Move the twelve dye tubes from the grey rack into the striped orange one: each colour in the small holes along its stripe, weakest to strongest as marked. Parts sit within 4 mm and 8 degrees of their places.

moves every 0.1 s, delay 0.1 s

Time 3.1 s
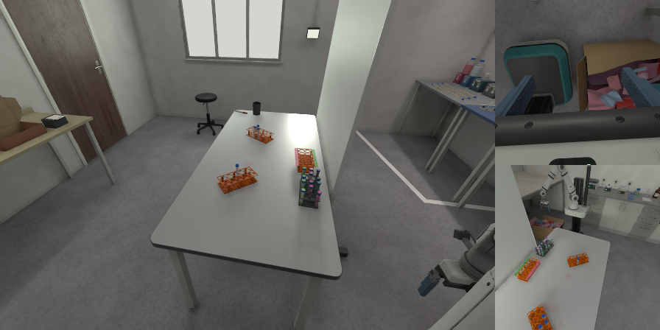C535 R632659315499600500598501482110e579534279

hold
R500497500
R500491500e500491500
R500483500e501482500
R500475500e500476500
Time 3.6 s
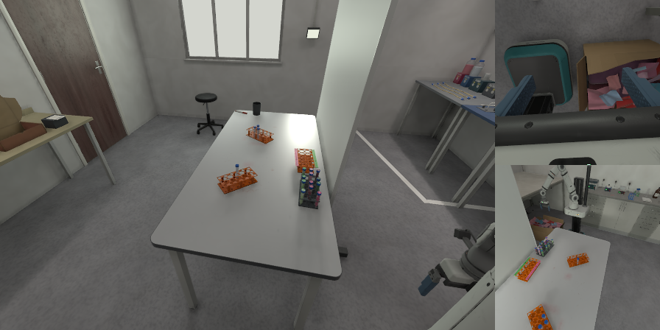C535 R632658315499600500598501482110e579534279

R500472500e497475498
R500472500e497476498
R500476500e499477499
R500479500e501478501
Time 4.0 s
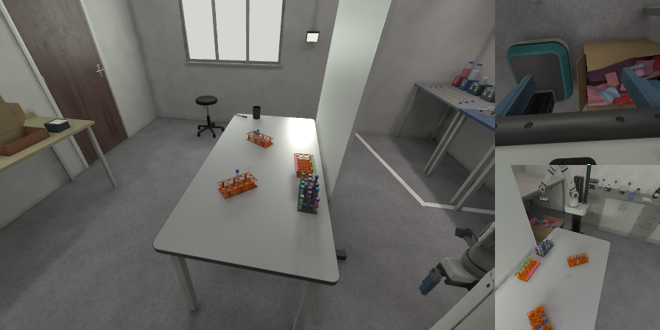C535 R632657315499600500598501482110e578534279

R500479500e501478501
R500482500e503479502
R500488500e504484502
R500496500
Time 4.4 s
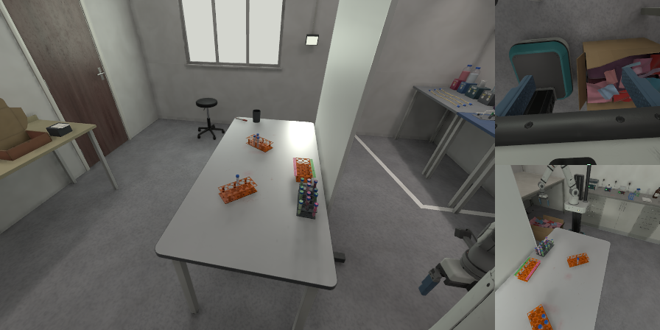C535 R632658316499600500598501482110e579534279

hold
hold
hold
hold
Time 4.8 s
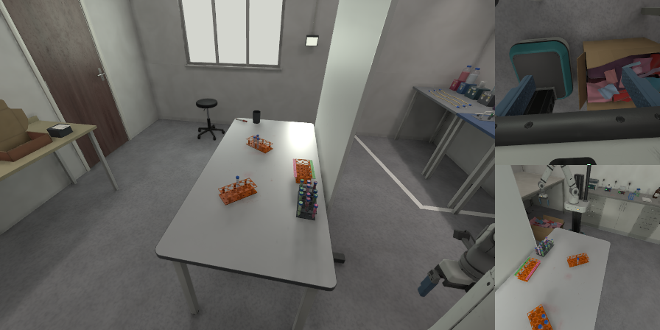C535 R632659315499600500598501482110e580534279

hold
B500500504
B501500510
B502500520
B502500531
B502500542
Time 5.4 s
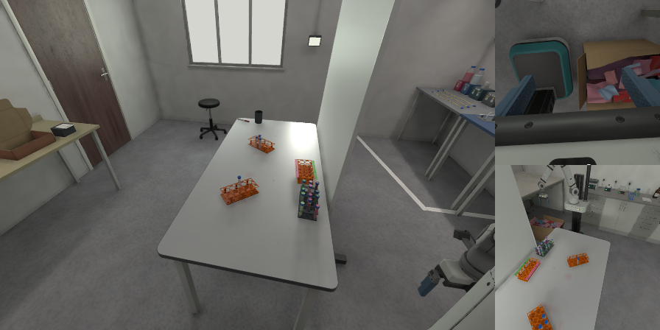C535 R632659316499600500598501482110e580534279

R499500500 B503501552
B504501562
B504501571
R500500501 B505501580
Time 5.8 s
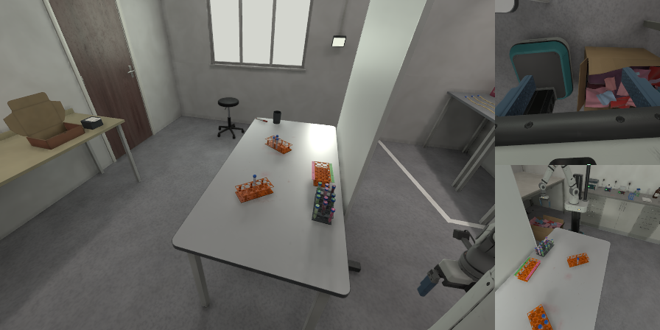C535 R632659316499600500598501482110e580534278

B505502588
B506503596
B506503603
R500499499 B507504609
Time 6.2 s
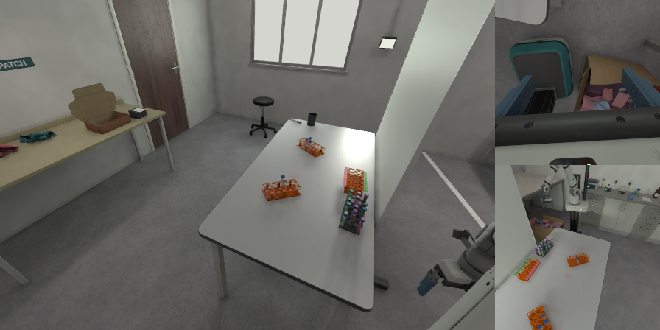C536 R632659316499600500598501482110e581534278

B508506610
B506504612
B506505616
R501500498 B508510611
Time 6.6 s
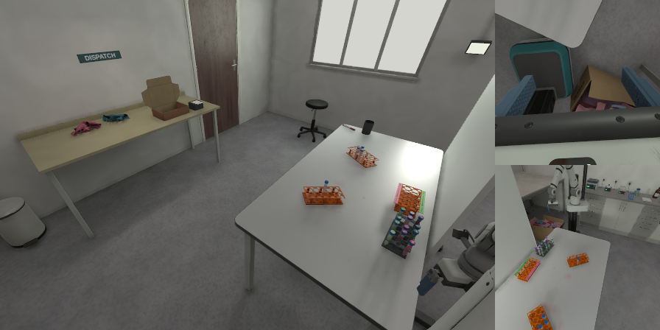C535 R632659316499600500598501482110e580534278

B507509612
R500500500500499500500 B505507616
B508512616
B509510626
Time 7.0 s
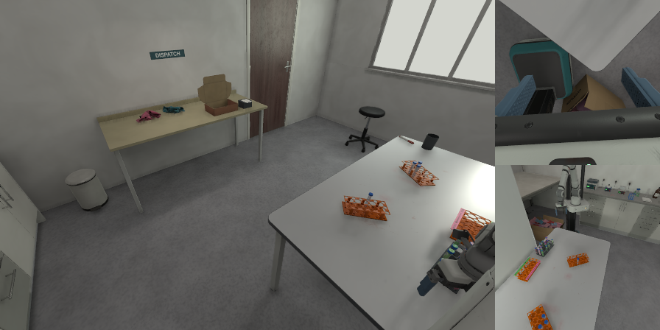C535 R631659317499600500599501483110e579534279

B505503611
B506507605
B508513588
R494500507 B505509584
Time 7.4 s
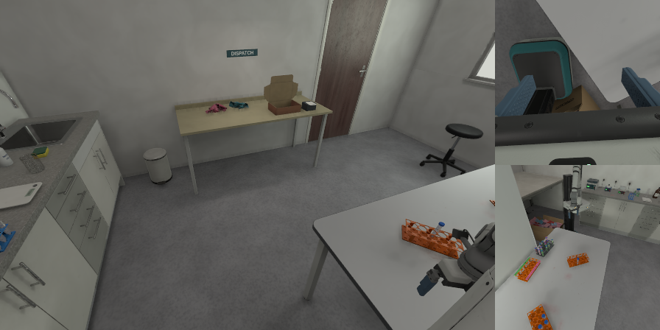C535 R631659316499600500599501483110e579534279

B503509585
B505515571
B503515567
B500513566
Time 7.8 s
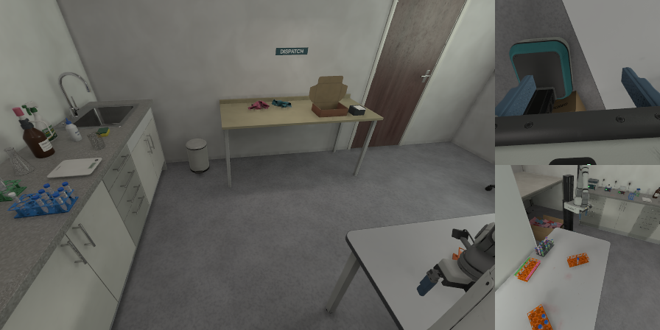C536 R632659315500600499599500483110e581533277

B501517557
R499500502500501500500 B501519546
R498500502 B499518542
B498519536
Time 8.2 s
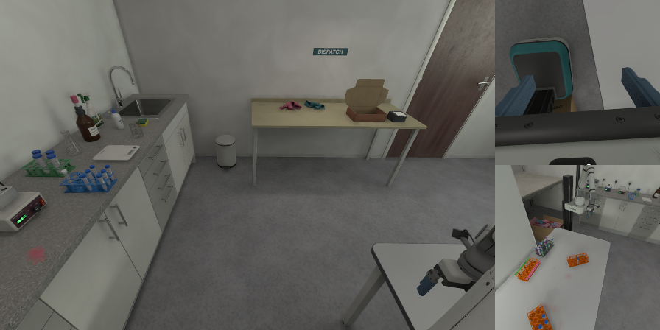C536 R632659315499600499598500483110e580533278

B498520526
B497520520
R501500499
hold
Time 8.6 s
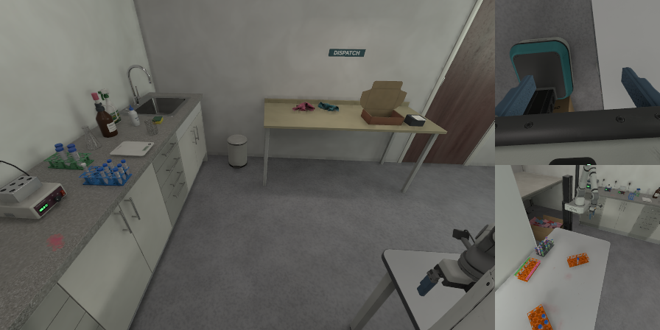C535 R632659316499600500598501482110e579534279

hold
R500500500
hold
hold
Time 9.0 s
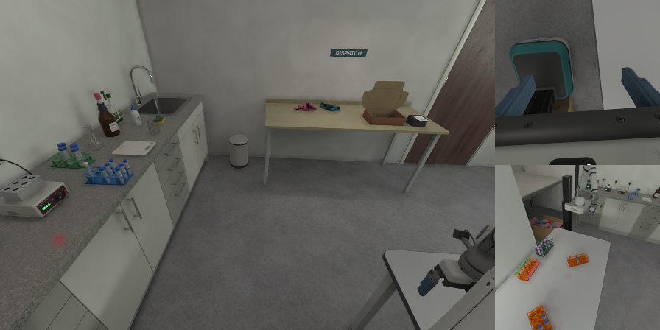C535 R632659315499600500598501482110e579534279

hold
hold
hold
B500500500
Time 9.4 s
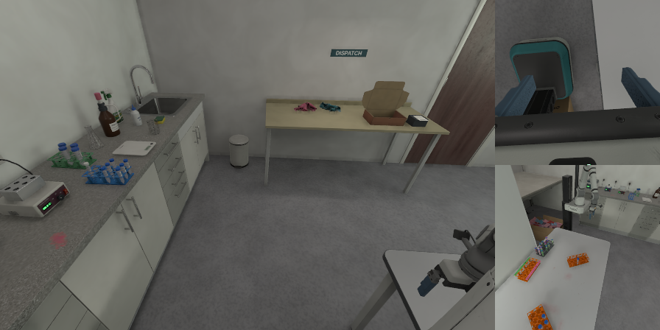C535 R632659315499600500598501482110e579533279

B501500500
B504500500
B508500500
B513500500
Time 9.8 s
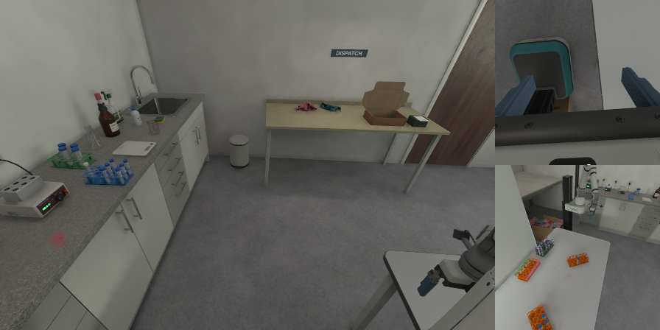C535 R632659316499600500598501482110e579534279

B518500500
B523500500
B528499499
B532499498
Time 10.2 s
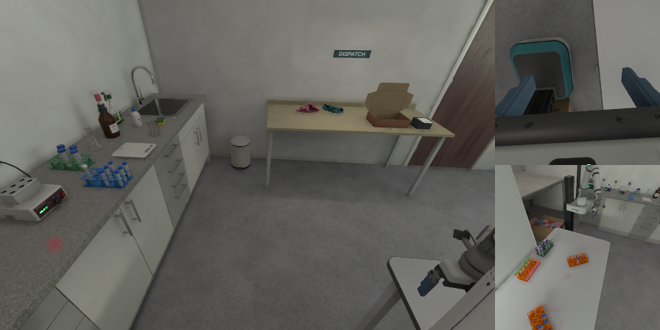C535 R632659316499600500598501482110e579534278

B537499499
B541499499
B544499501
B547499502
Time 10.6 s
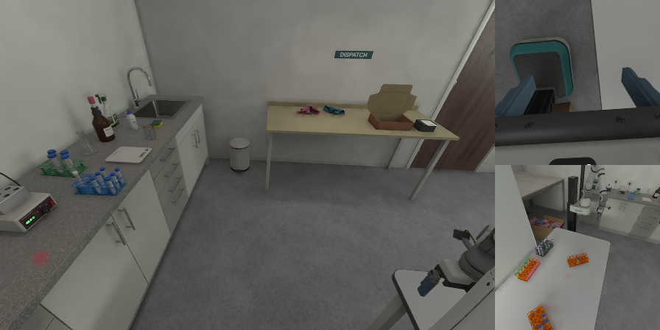C535 R632659316499600500598501482110e579533277

B550499503
B553499504
B555499505
B557500506
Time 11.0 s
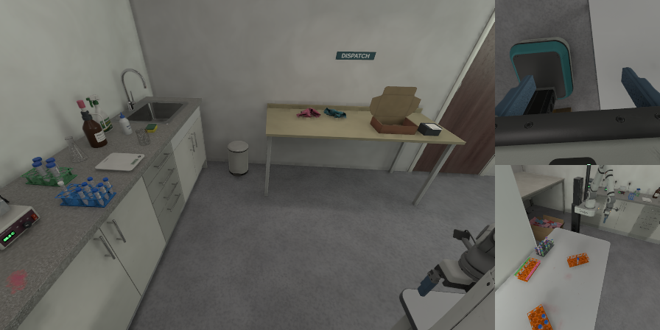C535 R632659315499600500598501482110e579533277

B558500508
B558500507
B559500505
B559500505
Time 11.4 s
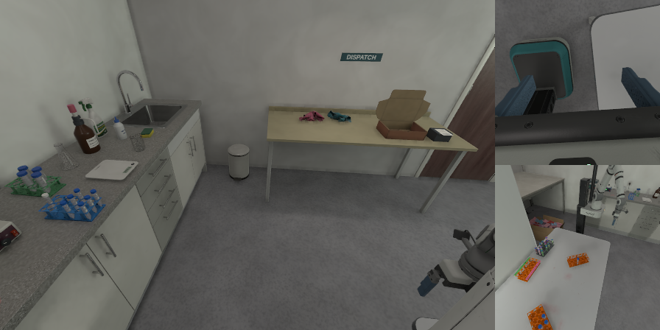C535 R632659315499600500598501482110e579534276

B559501504
B557501504
B556501503
B554501502
